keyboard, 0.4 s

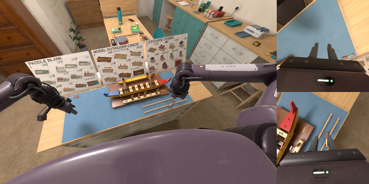R 258 551 338, 26 91 33, 78 0 -63, 30. L -416 554 211, 0 100 0, -95 -1 33, 30. Base. Camera 684, 0 84 54, 100 0 0

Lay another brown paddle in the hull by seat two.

R> a4 r1 s1 L> a4 f2 B -4 38 -4.2
